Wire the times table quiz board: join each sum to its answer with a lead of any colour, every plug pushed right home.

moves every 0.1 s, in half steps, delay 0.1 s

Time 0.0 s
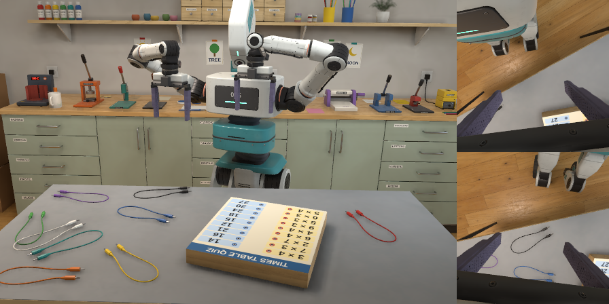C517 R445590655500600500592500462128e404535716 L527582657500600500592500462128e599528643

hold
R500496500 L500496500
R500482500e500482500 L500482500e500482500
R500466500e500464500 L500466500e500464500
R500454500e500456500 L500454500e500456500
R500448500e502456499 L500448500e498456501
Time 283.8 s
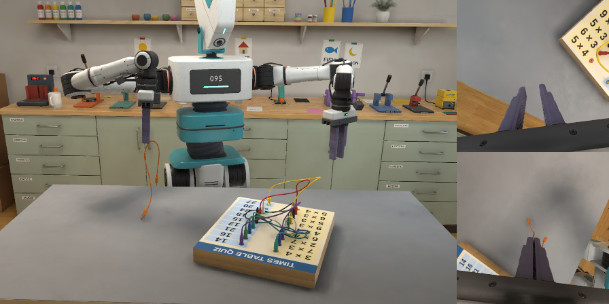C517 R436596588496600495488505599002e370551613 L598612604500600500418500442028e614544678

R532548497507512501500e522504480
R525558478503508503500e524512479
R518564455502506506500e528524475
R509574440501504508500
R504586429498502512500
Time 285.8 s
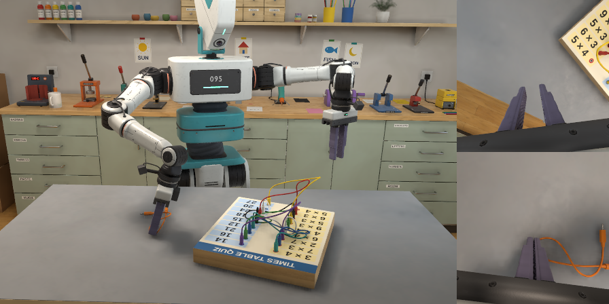C517 R442658548471596499495500600002e406573595 L598612604500600500418500442028e614545678

hold
R500502500
R500502500500500500526
hold
R500500500
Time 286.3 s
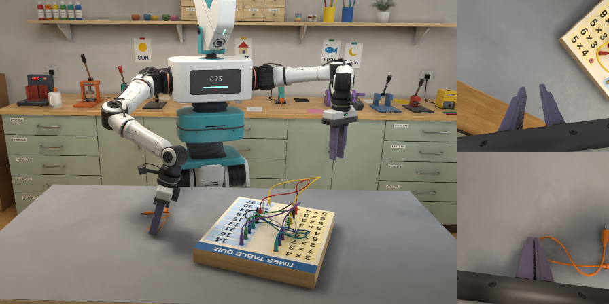C517 R442658548471596499495500600002e406573595 L598612604500600500418500442028e614545678

hold
hold
hold
hold
hold
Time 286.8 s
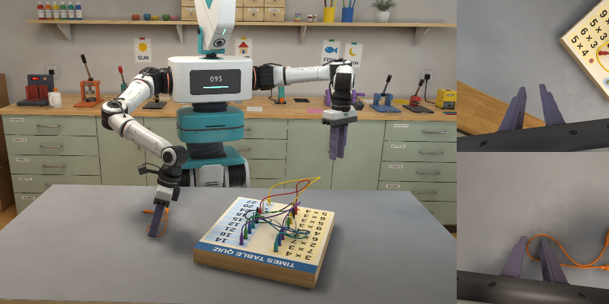C517 R442658548471596499495500600028e406573595 L598612604500600500418500442028e614545678

hold
hold
hold
hold
hold
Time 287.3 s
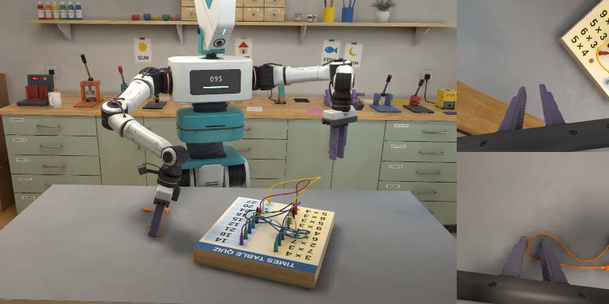C517 R442658548471596499495500600028e406573595 L598612604500600500418500442028e614545678

hold
hold
R500490500
R500478504500498500500
R503466516504492500500
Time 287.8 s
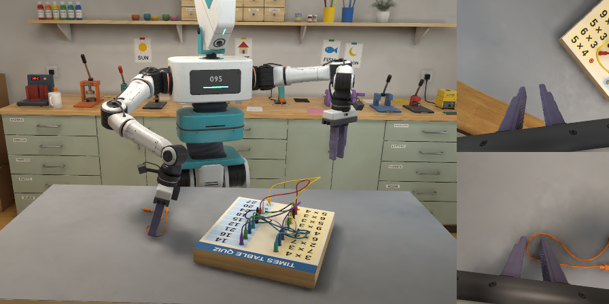C517 R442656548471596498495500600028e405572595 L598613604500600500418500442028e614545678

R504462529512486497500
R505472537520474496500
R505484541527462493500
R505492541530454489500
R503496538532452488500
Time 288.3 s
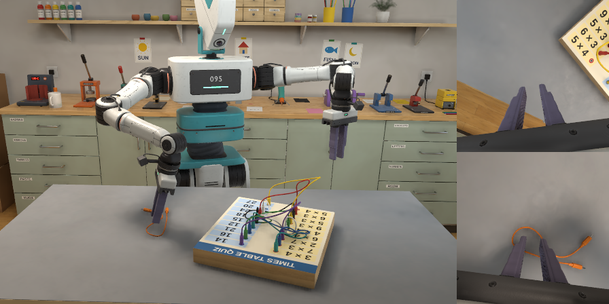C517 R444650557474596508471484594028e402570595 L598613604500600500418500442028e614545678

R505498537533452486500
R505498537532452484500
R502498536531452480500
R504498535530452478500
R505498537529452477500
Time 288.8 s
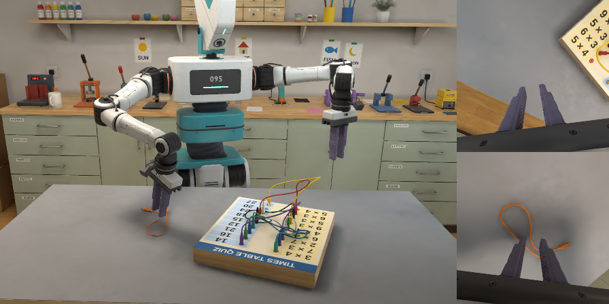C517 R445649567482595527429469563028e400570596 L598612604500600500418500442028e614545678

R505498537527452476500
R504498535526452474500
R505496537527454471500
R504498540527454471500
R505498541524456470500
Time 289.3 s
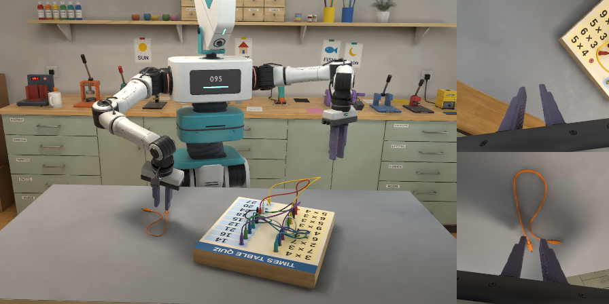C517 R446648579490588546402483512028e398573597 L598612604500600500418500442028e614545678

R506496543519464472500
R504496546515474478500
R504496540510484487500
R504498529
R503500516
